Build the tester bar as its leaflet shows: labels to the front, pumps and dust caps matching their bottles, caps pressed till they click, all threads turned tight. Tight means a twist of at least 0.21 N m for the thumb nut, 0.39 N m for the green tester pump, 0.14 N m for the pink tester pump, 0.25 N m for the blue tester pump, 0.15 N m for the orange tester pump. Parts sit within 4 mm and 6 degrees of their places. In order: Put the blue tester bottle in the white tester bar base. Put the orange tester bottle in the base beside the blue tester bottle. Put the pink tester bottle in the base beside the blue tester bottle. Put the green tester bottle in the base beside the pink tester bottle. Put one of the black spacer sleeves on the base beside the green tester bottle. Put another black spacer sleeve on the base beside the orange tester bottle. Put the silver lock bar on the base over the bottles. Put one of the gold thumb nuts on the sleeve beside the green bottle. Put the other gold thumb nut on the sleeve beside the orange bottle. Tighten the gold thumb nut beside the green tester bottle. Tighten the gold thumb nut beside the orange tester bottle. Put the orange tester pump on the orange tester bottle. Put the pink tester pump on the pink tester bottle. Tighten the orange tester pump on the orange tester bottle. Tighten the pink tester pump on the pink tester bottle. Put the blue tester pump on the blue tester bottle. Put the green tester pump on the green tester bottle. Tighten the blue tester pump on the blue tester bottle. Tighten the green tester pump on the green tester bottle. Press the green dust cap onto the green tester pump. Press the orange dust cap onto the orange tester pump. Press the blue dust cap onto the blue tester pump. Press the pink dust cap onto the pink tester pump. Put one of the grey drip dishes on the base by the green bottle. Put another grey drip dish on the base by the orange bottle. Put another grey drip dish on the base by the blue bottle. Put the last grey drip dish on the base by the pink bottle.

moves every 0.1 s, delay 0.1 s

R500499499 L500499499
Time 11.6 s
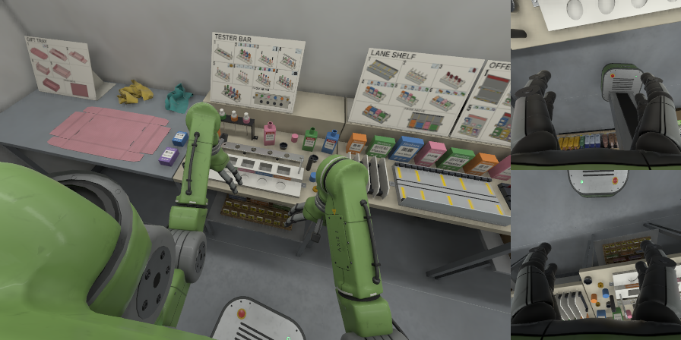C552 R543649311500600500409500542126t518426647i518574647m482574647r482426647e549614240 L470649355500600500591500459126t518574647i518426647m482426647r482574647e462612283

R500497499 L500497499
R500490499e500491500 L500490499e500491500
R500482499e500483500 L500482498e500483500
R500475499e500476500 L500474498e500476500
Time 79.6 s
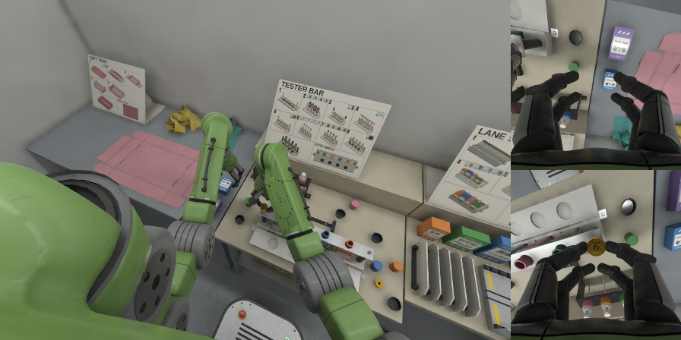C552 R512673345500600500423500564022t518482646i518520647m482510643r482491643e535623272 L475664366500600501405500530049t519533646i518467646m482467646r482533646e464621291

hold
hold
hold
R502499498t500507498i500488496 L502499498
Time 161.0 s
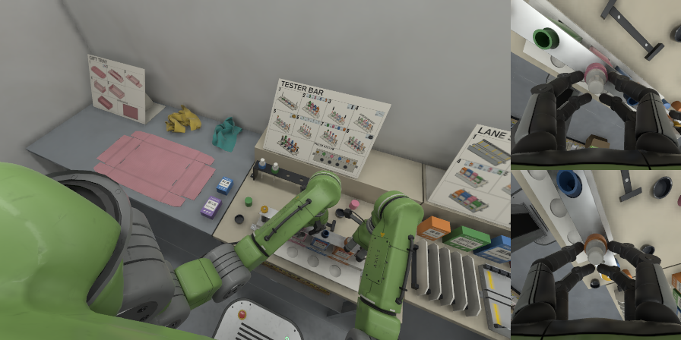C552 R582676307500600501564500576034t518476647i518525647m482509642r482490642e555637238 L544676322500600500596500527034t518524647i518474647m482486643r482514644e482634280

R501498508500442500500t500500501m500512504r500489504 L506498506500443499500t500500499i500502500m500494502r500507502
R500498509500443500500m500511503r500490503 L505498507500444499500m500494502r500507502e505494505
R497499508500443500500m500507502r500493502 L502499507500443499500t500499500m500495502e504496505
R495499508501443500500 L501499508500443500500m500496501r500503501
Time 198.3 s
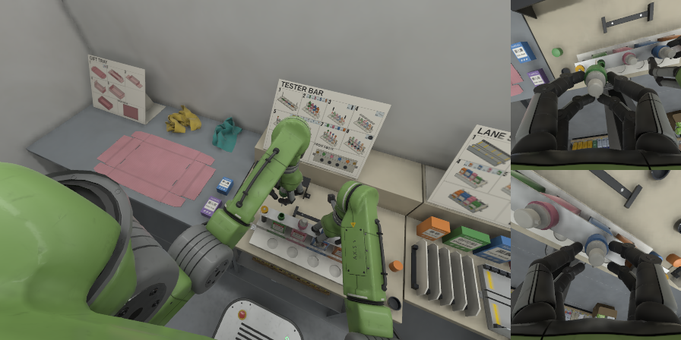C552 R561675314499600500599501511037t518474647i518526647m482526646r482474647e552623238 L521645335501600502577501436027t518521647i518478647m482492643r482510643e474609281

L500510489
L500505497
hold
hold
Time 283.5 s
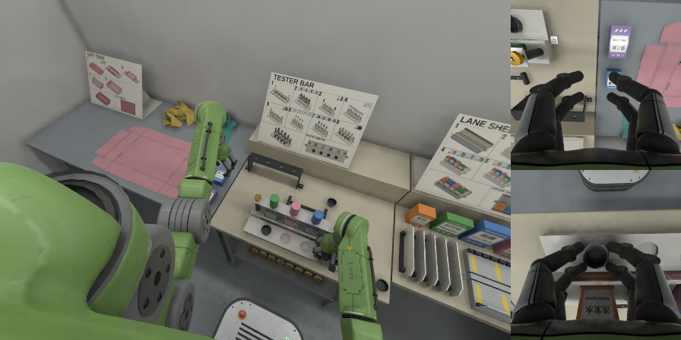C552 R567705308500600500409500541034t519475646i518525646m482524646r482476646e552636232 L469663377500600500409500541036t519526646i518474646m482474646r482526647e463611301

R508476493500506500500t500499501i500502501m500502501
R524479480500518500500t500502500i500498500m500499500e499492487 Le500501501
R541489466500530500500i500497500
R550498458500537500500m500498500
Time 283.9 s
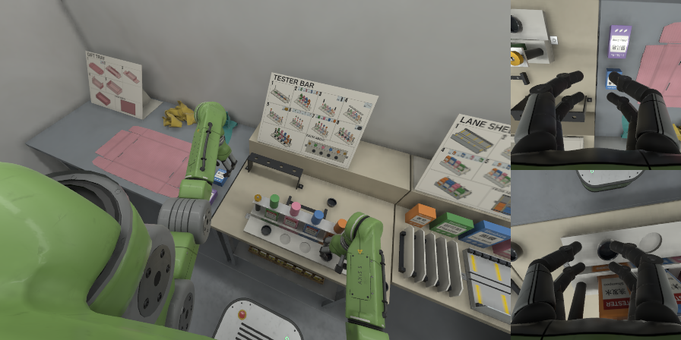C552 R574698302500600500418500557039t519473647i518528647m482527647r482474647e552634229 L469664377500600500409500541036t519526646i518474646m482474646r482526647e463612301

R553503457500539500500
R556505462499540500500
R557504468499539499500
R551502482499533499500
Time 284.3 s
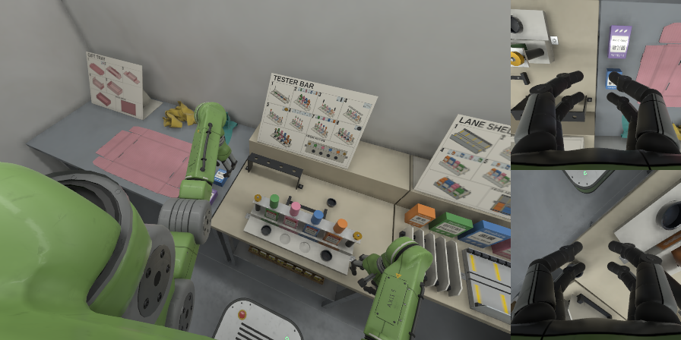C552 R596699286499600501460499592037t519474646i518526647m482526647r482474647e550635224 L469664378500600500409500541036t519526646i518474646m482474646r482526647e463612302

R540501493499525499500
R525499499499515499500
R510500499
hold
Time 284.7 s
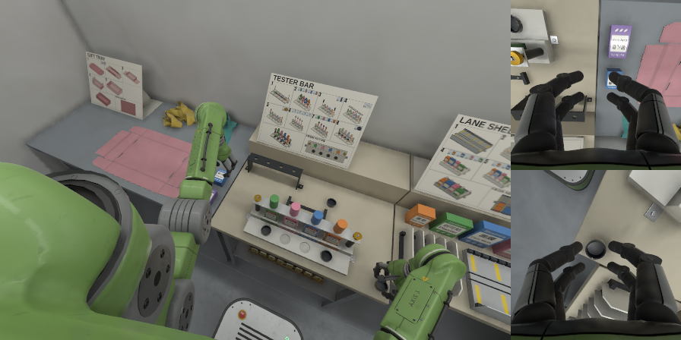C552 R610700283499600500490500599037t519474646i518526647m482526647r482474647e555636228 L469664377500600500409500541036t519526646i518474646m482474646r482526647e463612301

R500499499
hold
hold
hold
hold
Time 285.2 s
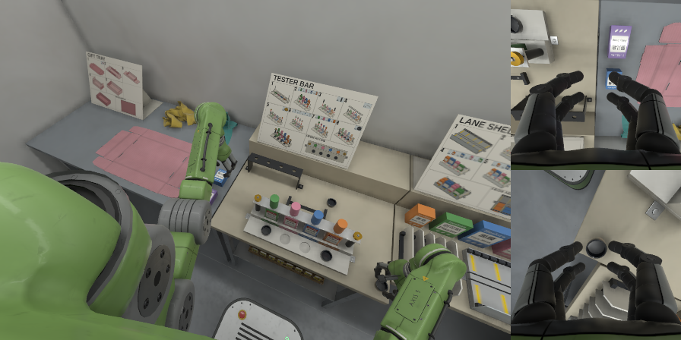C552 R610700283500600500490500599037t519474646i518526647m482526647r482474647e555636229 L469664377500600500409500541036t519526646i518474646m482474646r482526647e463612301

R500507499
R499514499501501500500
R499518499
R499518499
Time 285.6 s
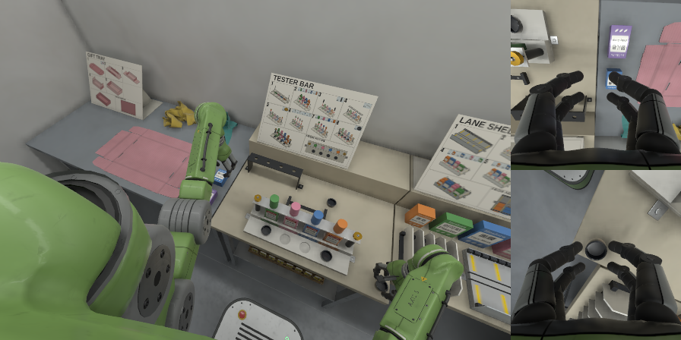C552 R610703283500600500490500600037t519474646i518526647m482526647r482474647e555637229 L469664377500600500409500541036t519526646i518474646m482474646r482526647e463612301

R499512500
R500506500
hold
hold
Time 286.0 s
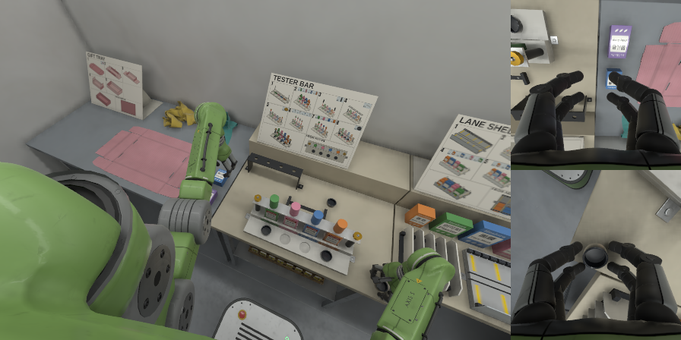C552 R610708283500600500491500600037t519474646i518526647m482526647r482474647e555638229 L469664377500600500409500541036t519526646i518474646m482474646r482526647e463612301

hold
Rt500505500i500494500m500494500r500506500
Rt500510500i500489500m500489500
Rt500510500i500495500m500495500r500506500
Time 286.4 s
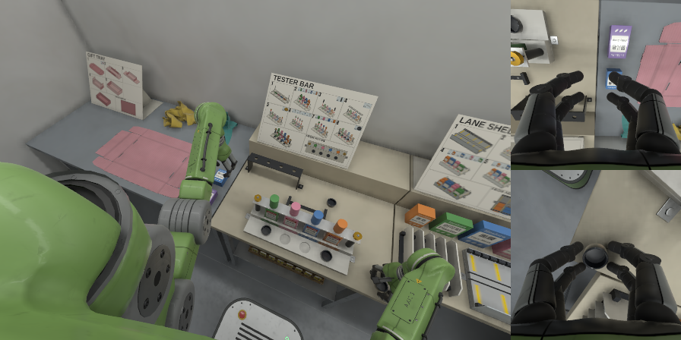C552 R610708283500600501491499600032t519476646i518524647m482524647r482477647e555638229 L469664377500600500409500541036t519526646i518474646m482474646r482526647e463612301

Rt500504500i500495500m500494500r500506500
Ri500497499m500496499r500504499
Rt500504498i500490497m500488496r500509497
Rt500509496i500486494m500484493r500514494
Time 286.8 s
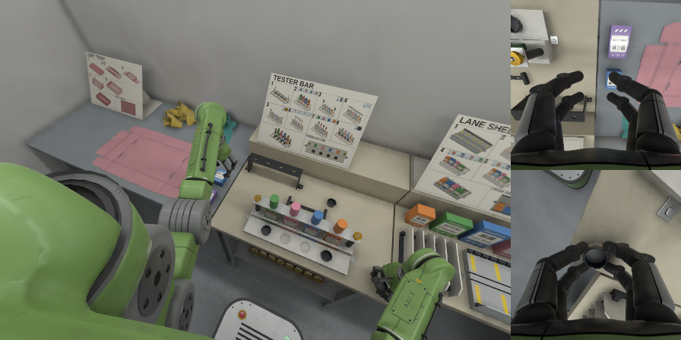C552 R610708283500600501491499600020t519482647i518518647m482519647r482481647e555638229 L469664377500600500409500541036t519526646i518474646m482474646r482526647e463612301

Rt500507497i500490496m500487495r500511495
R497494499500499500500i500492497m500489496r500511496
R493483498500497500500t499506498m500489496
R480476500500491499500
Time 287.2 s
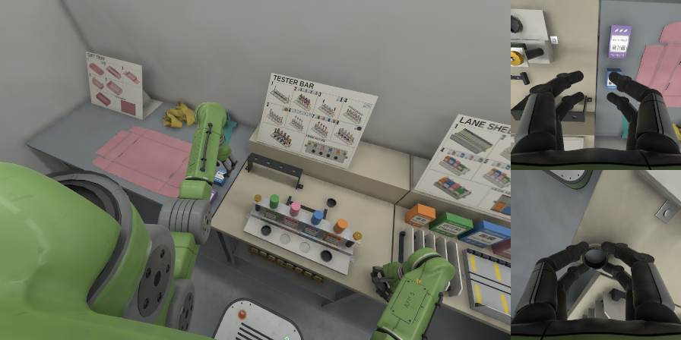C552 R609706283500600500490500599017t519483646i518516646m482517646r482482646e555638228 L469664377500600500409500541036t519526646i518474646m482474646r482526647e463612301

R463475504500483499500t499507498i500491497m500488496r500512496
R449481511499477500500t500509497i500489496m500486495r500514495
R445489520499475501500t500510496i500488495m500484494r500516494
R445495528500474501500
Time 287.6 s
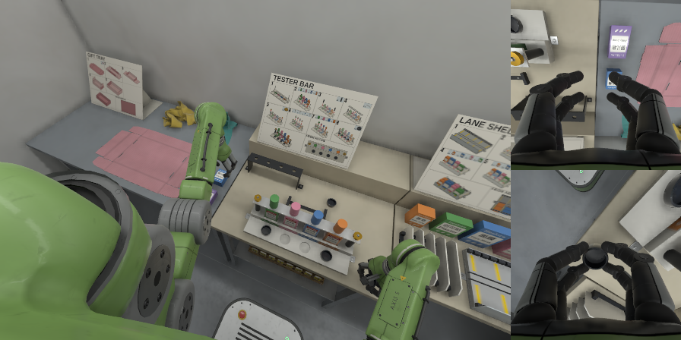C552 R593698286501600500465501594017t519483646i518516646m482517646r482482646e550636223 L469664377500600500409500541036t519526646i518474646m482474646r482526647e463612301

R446498533500473501500r500515494
R446500534500473501500
R447500535500473501500
R447501534501473501500
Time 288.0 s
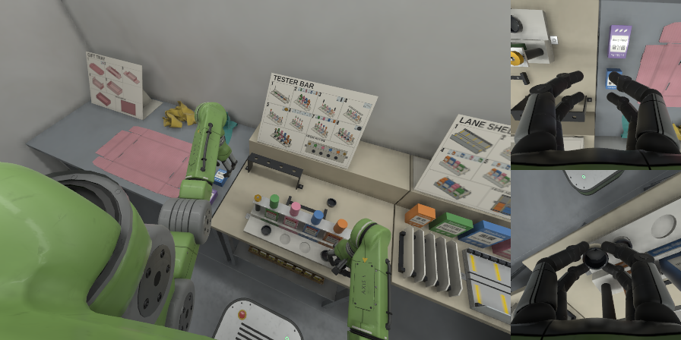C552 R571697300501600499433501574016t519483646i518516645m482517646r482482646e550636225 L469664377500600500409500541036t519526646i518474646m482474646r482526647e463612301

R448502534501474501500
R454506529500477501500
R466511522500483501500
R479512512501489502500
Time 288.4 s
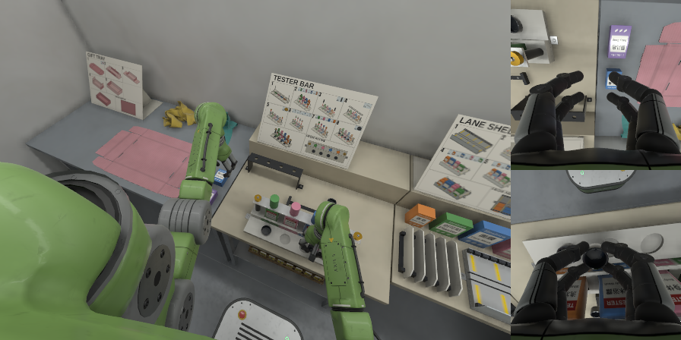C552 R552699314502600499412502547016t519483646i518516645m482517646r482482646e550636236 L469664377500600500409500541036t519526646i518474646m482474646r482526647e463612301

R491508505
hold
hold
R501500498
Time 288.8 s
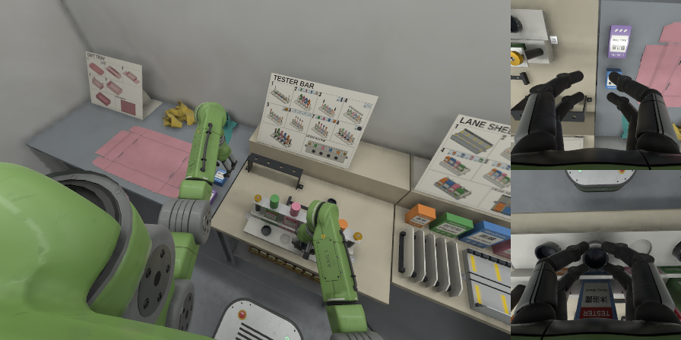C552 R548702316500600500409500541016t519483646i518516645m482517646r482482646e550636239 L469664377500600500409500541036t519526646i518474646m482474646r482526647e463612301

hold
hold
Re499494503
hold
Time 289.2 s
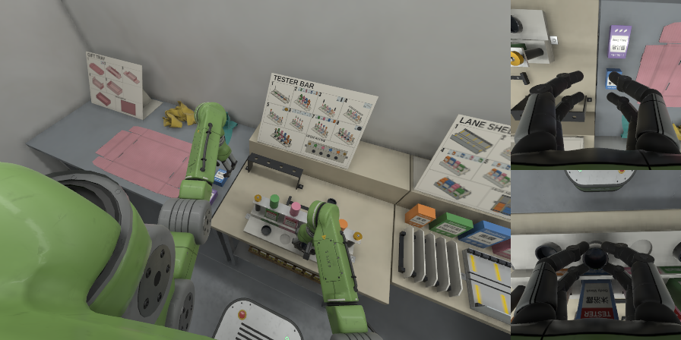C552 R548702316500600500409500541016t519483646i518516645m482517646r482482646e550636238 L469664377500600500409500541036t519526646i518474646m482474646r482526647e463612301

hold
R500503499
R499507499
R499509499
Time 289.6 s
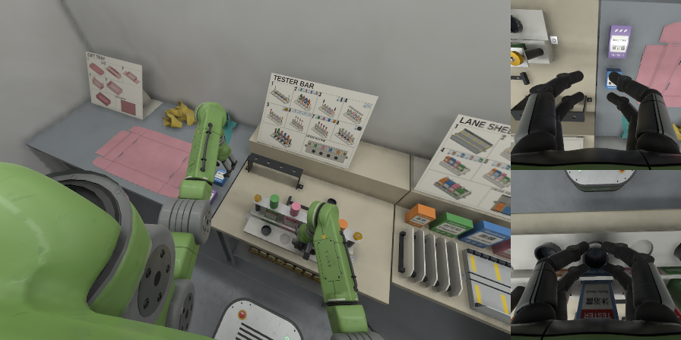C552 R548703316500600500409500542016t519483646i518516645m482517646r482482646e550636239 L469664377500600500409500541036t519526646i518474646m482474646r482526647e463612301

R500508499
R500505499
hold
hold
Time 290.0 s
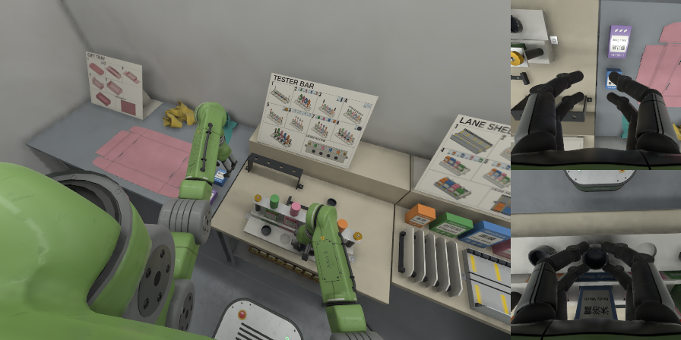C552 R548706316500600500409500542016t519483646i518516645m482517646r482482646e550636239 L469664377500600500409500541036t519526646i518474646m482474646r482526647e463612301

R501501499t499505498i500494498m500492497r500508497
R501500499t499500500i500499500m500499500r500501500
Rt500499500i500501500m500501500r500499500
R500500499t500499500i500501500m500501500r500498500
Rt500498500i500502500m500502500r500498500
Rt500497500i500503500m500503500r500497500
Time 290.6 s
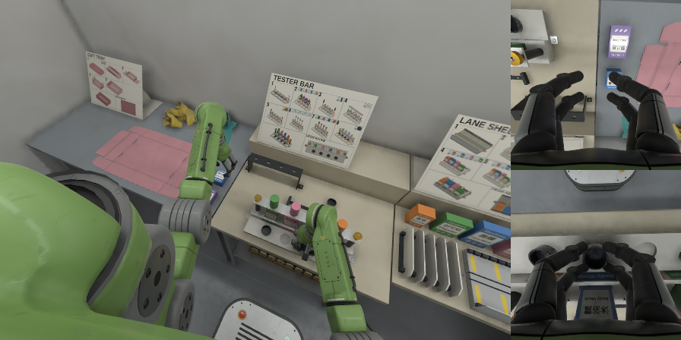C552 R548705316500600500409500541020t519481646i518518646m482519646r482480646e550636239 L469664377500600500409500541036t519526646i518474646m482474646r482526647e463612301

Rt500493500i500508500m500508500r500493500
R500498499t500492501i500509501m500509501r500492501
R500488499t499492501i500509501m500509501r500492501
R500474499t499498501i500503501m500503501r500497501
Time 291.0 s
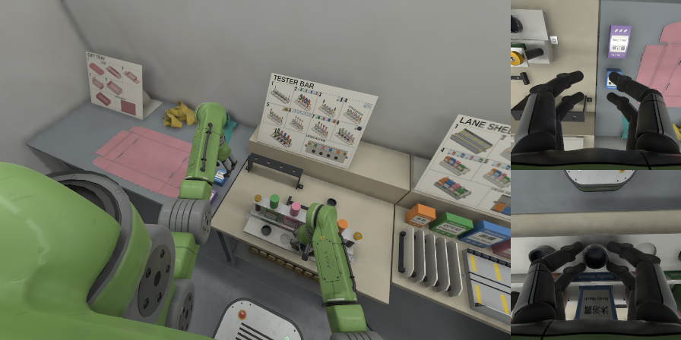C552 R548705316500600500409500541035t519474646i518525646m482526646r482474646e550636239 L469664377500600500409500541036t519526646i518474646m482474646r482526647e463612301

R500458499m500499500r500501500
R501446499t500502500
R501439499i500499500
R501437501
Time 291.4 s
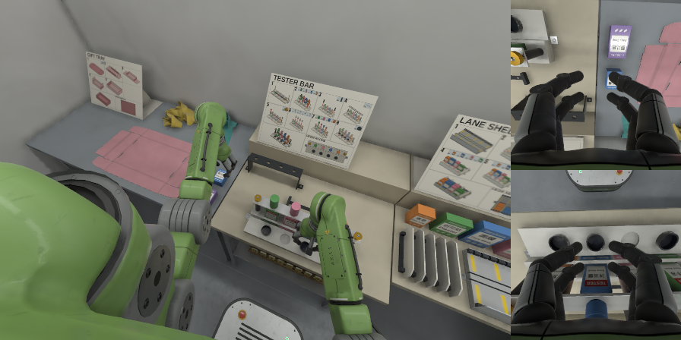C552 R548687316500600501409499541037t518473647i518527647m482527647r482473647e550633238 L469664377500600500409500541036t519526646i518474646m482474646r482526647e463612301

R506441511
R512448523
R520462537
R527476547
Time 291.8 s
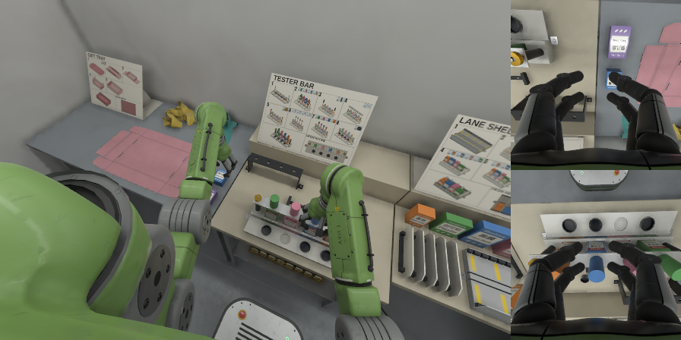C552 R552664323500600501409499541037t518474647i518526647m482526647r482474647e550623246 L469664378500600500409500541036t519526646i518474646m482474646r482526647e463612301

R530490552
R530499552
R528515547501500499500e512488544
R523531539e510494533 L500499498
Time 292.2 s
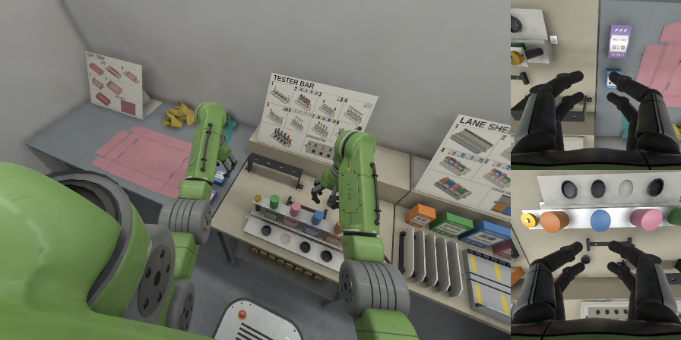C552 R564661344500600499409500541037t518474647i518526647m482526647r482474647e555615266 L469664377500600500409500541036t519526646i518474646m482474646r482526647e463612300

R514546523
R506553509
R502549501
R500538498
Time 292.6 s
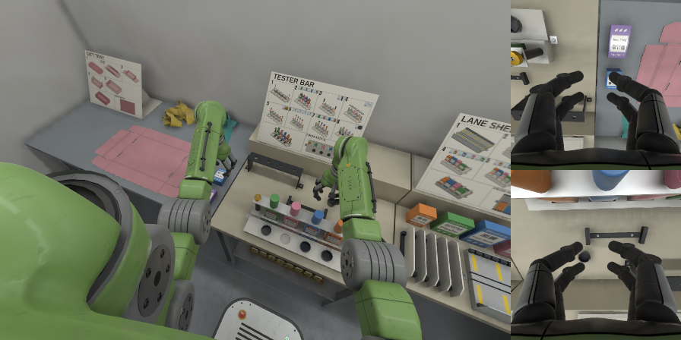C552 R569679352500600498409501541037t518474647i518526647m482526647r482474647e558615276 L469663377500600500409500541036t519526646i518474646m482474646r482526647e463611300

R500522498
R499510498
hold
hold
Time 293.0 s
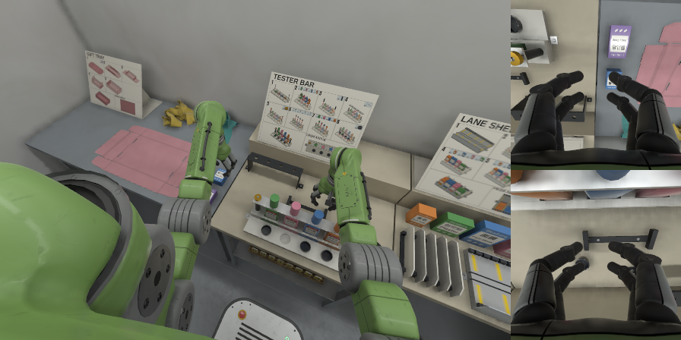C552 R569687352500600500409501541037t518474647i518526647m482526647r482474647e558619276 L469663377500600500409500541036t519526646i518474646m482474646r482526647e463611301

hold
hold
B507496500
B519489500
B531482501
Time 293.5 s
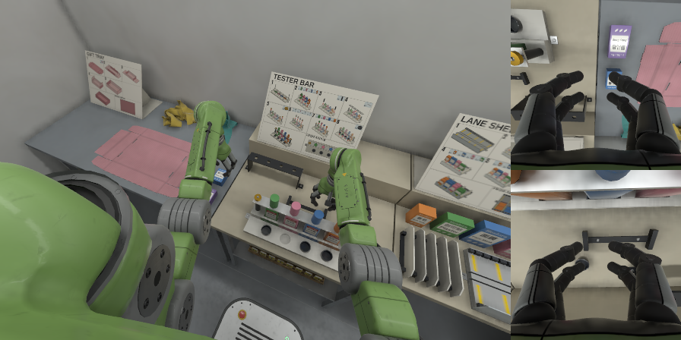C552 R570687353501600500409501541037t518474647i518526647m482526647r482474647e558619276 L469663377500600500409500541036t519526646i518474646m482474646r482526647e464611301

B536479501
B534481501
B525486501
hold
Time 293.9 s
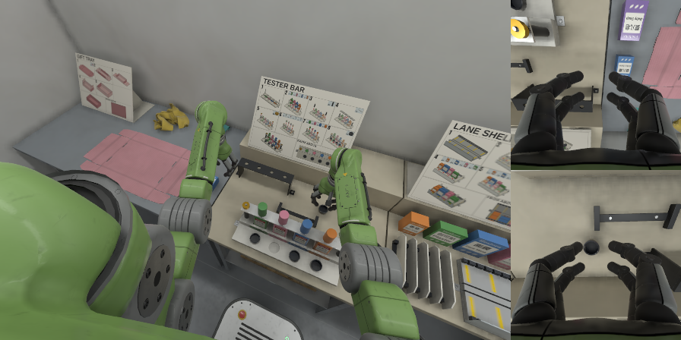C552 R569687352500600500409500541037t518474647i518526647m482526647r482474647e557619275 L469663377500600500409500541036t519526646i518474646m482474646r482526647e462611300

hold
hold
hold
hold
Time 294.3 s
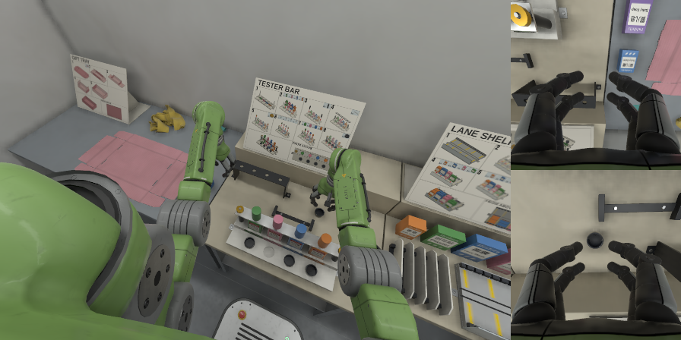C552 R568686352501600500409500541037t518474647i518526647m482526647r482474647e557620275 L468663376500600500409500541036t519526646i518474646m482474646r482526647e463611299

hold
hold
hold
hold
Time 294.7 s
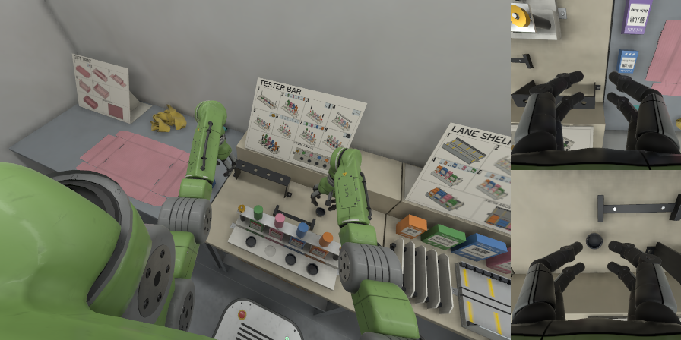C552 R569687352500600500409500541037t518474647i518526647m482526647r482474647e557619276 L469663377500600500409500541036t519526646i518474646m482474646r482526647e463611300

hold
hold
R503509498e502495503
R507520498500501500500
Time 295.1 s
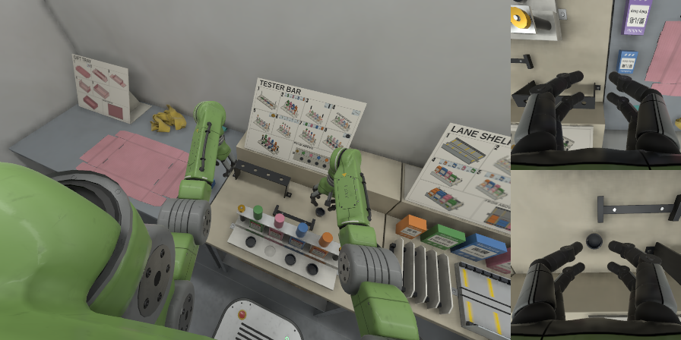C552 R569687353501600500409500541037t518474647i518526647m482526647r482474647e558619276 L469663377500600500409500541036t519526646i518474646m482474646r482526647e463611301

R508526497
R505525496
R502516496
R501506497
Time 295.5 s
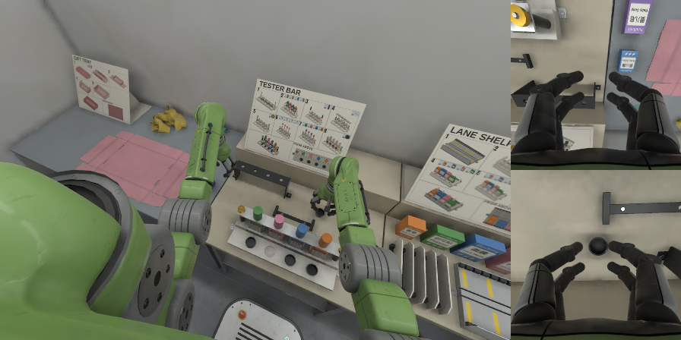C552 R571697351500600500409501542037t518474647i518526647m482526647r482474647e558621276 L469664377500600500409500541036t519526646i518474646m482474646r482526647e463612300

hold
hold
hold
hold
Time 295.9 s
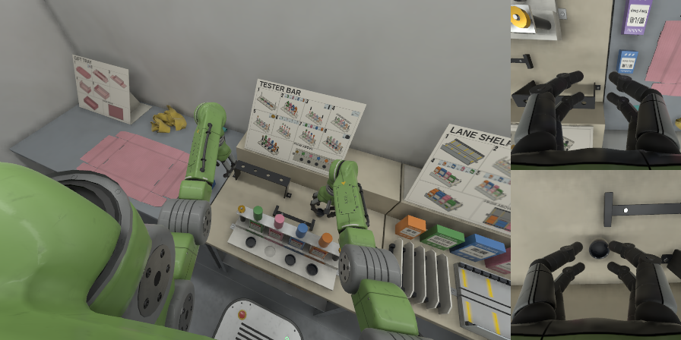C552 R571699351501600500409501542037t518474647i518526647m482526647r482474647e559622276 L469664377500600500409500541036t519526646i518474646m482474646r482526647e463612301

hold
hold
R501499499
hold
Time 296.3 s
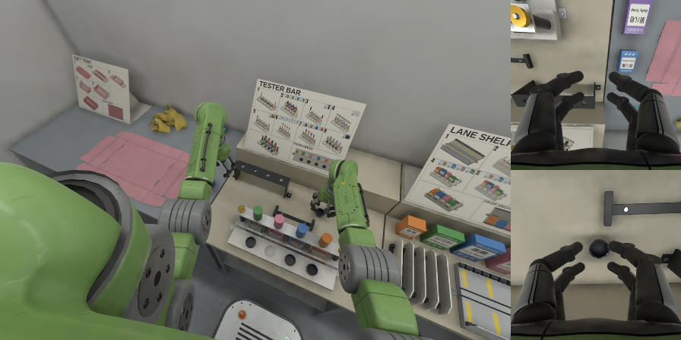C552 R571699351501600500409501542037t518474647i518526647m482526647r482474647e559622276 L469664377500600500409500541036t519526646i518474646m482474646r482526647e463612300

hold
hold
R499506501
R497514503500500501500
R497518503
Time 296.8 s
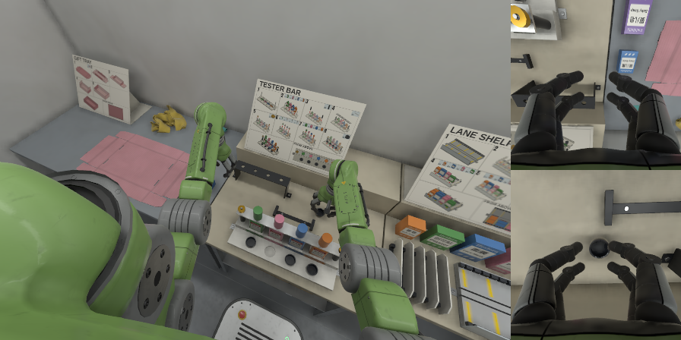C552 R572700352501600500409501542037t518474647i518526647m482526647r482474647e559621277 L469664377500600500409500541036t519526646i518474646m482474646r482526647e463612301

R498518502
R499512500
R500506499
R500501498
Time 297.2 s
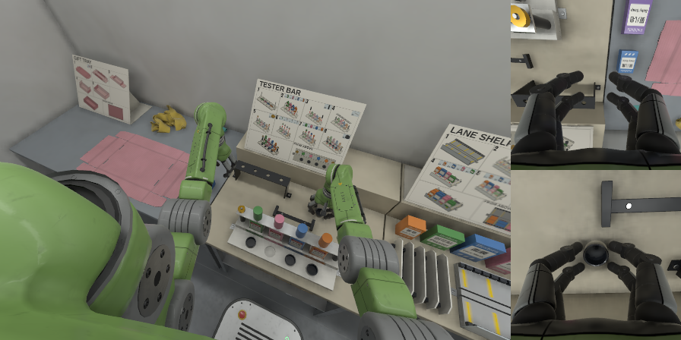C552 R570707353500600500409500542037t518474647i518526647m482526647r482474647e559621280 L469664377500600500409500541036t519526646i518474646m482474646r482526647e463612300

hold
hold
hold
R500499497t500503500i500497500m500497500r500503500
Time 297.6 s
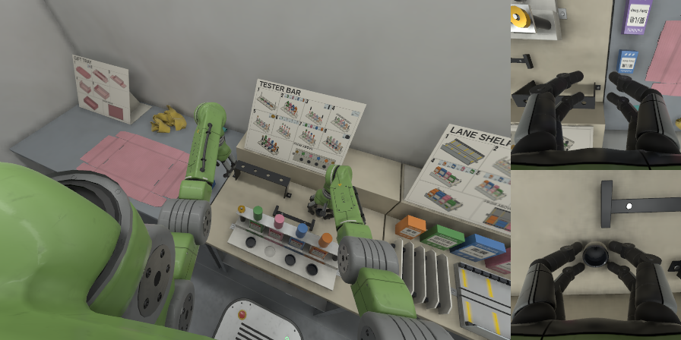C552 R570708353500600500409500542037t518474647i518526647m482526647r482474647e559621280 L469664377500600500409500541036t519526646i518474646m482474646r482526647e463612301

R500499495t500509500i500491500m500492500r500508500
R500499496500499500500t500502499i500497499m500498499r500502499
Rt500506498i500491498m500492498r500508498
Rt500504500i500496500m500496500r500503500
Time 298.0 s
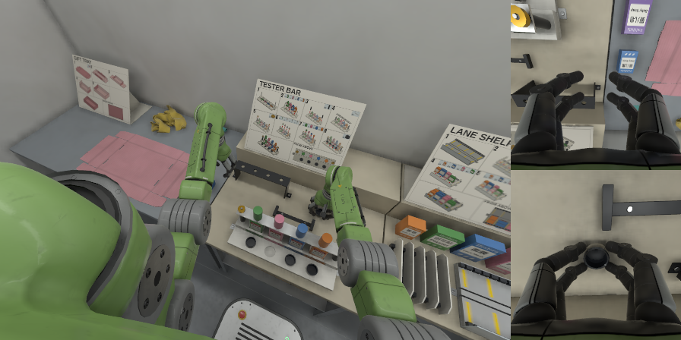C552 R570708352500600500409500542025t518480647i518521647m482521647r482478646e559622279 L469664377500600500409500541036t519526646i518474646m482474646r482526647e463612300

Rt500503501m500497501r500503501
Rt500499500i500500501m500501500r500499500
R500500498t500503498i500493497m500494498r500506498
Rt500508496i500487494m500487495r500512495
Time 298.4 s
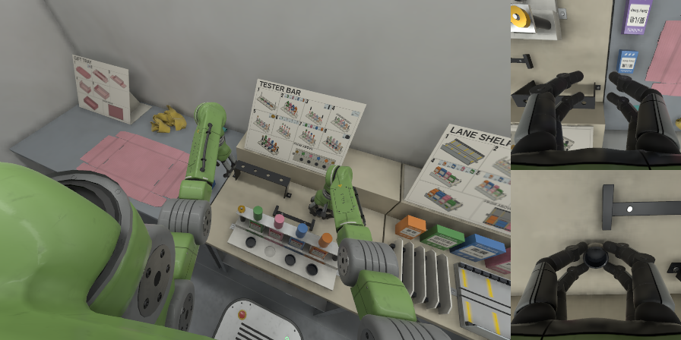C552 R570708352500600500409500541022t518481647i518518647m482519647r482481646e559622279 L469664377500600500409500541036t519526646i518474646m482474646r482526647e463612301

Rt500510496i500485493m500485494r500515494
Ri500487495m500487495r500514495
R500497498
R496487498
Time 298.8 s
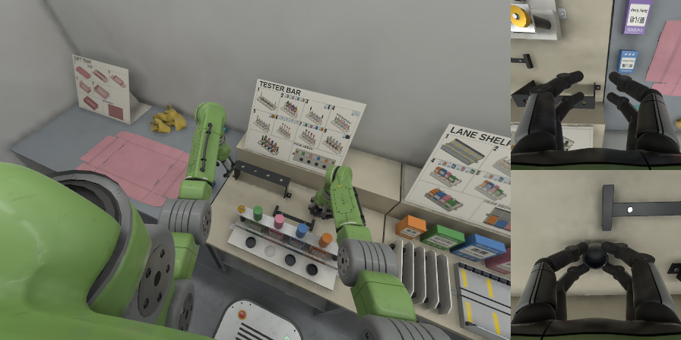C552 R570708352500600500409500541018t519482645i518516645m482517645r482482645e559622279 L469664377500600500409500541036t519526646i518474646m482474646r482526647e463612300

R490475496
R481461493t500507497i500489496m500489496r500512496
R472452490t500508497i500488495m500488495r500513495
R466448489
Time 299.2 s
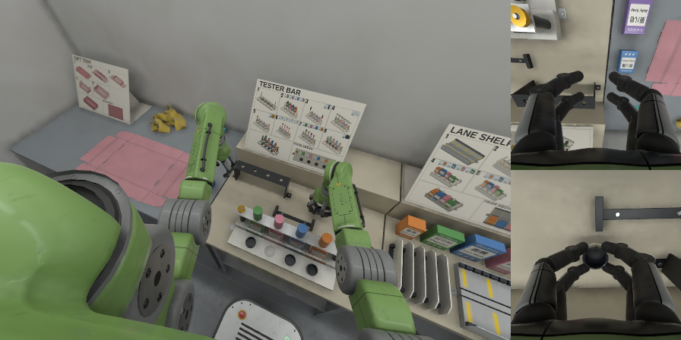C552 R566699351500600500409500541018t519482645i518516645m482517645r482482645e556623275 L469664377500600500409500541036t519526646i518474646m482474646r482526647e463612300

R463449488i500488496m500488496
R461449488
R461450487
R460452483
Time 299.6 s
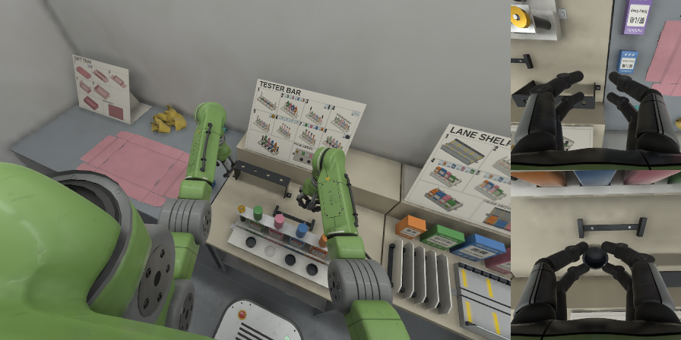C552 R551677347500600501409500542018t519482645i518516645m482517645r482482645e550620269 L469664377500600500409500541036t519526646i518474646m482474646r482526647e463612301

R459456476
R458466466
R458476458
R461489451
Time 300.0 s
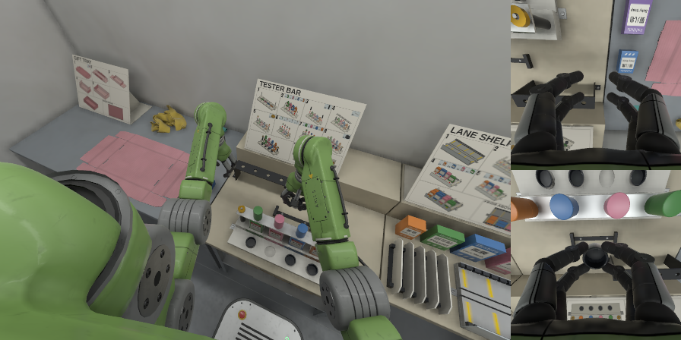C552 R534660338500600501409500542018t519482645i518516645m482517645r482483645e544616262 L469664377500600500409500541036t519526646i518474646m482474646r482526647e463612300

R464502448
R470521453e498513465
R476538462498500500500
R486553477t499506498i500490496m500490496r500511496
